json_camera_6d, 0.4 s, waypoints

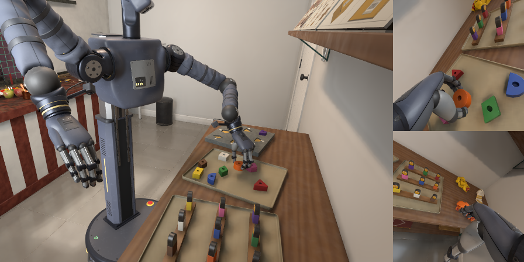R -274 92 609, -5 92 39, 78 28 -56, 96, tips 15 -12 123, 21 106 124, 4 106 125, -13 107 122, -28 104 102. L 185 140 1077, -6 92 38, -61 -33 72, 40, tips 14 -17 125, 25 -71 126, 7 -73 125, -9 -40 59, -21 -40 54. Base. Camera 597, 5 -92 -39
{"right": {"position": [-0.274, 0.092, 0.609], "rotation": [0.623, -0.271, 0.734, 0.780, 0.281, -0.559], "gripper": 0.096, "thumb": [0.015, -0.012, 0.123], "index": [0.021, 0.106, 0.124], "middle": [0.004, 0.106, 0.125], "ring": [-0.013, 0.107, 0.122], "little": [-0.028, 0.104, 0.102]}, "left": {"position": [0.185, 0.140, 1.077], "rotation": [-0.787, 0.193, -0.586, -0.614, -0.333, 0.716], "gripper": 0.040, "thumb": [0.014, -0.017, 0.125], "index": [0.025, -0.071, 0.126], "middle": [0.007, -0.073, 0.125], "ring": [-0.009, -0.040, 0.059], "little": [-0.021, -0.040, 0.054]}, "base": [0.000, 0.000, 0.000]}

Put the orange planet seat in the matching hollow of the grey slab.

{"right": {"position": [-0.274, 0.092, 0.609], "rotation": [0.623, -0.271, 0.734, 0.780, 0.280, -0.559], "gripper": 0.096, "thumb": [0.015, -0.012, 0.123], "index": [0.021, 0.106, 0.124], "middle": [0.004, 0.106, 0.125], "ring": [-0.013, 0.107, 0.122], "little": [-0.028, 0.104, 0.102]}, "left": {"position": [0.200, 0.099, 1.138], "rotation": [-0.586, 0.278, -0.761, -0.808, -0.265, 0.526], "gripper": 0.025, "thumb": [0.019, -0.052, 0.114], "index": [0.022, -0.052, 0.120], "middle": [0.006, -0.056, 0.120], "ring": [-0.010, -0.042, 0.057], "little": [-0.021, -0.041, 0.052]}, "base": [0.000, 0.000, 0.000]}
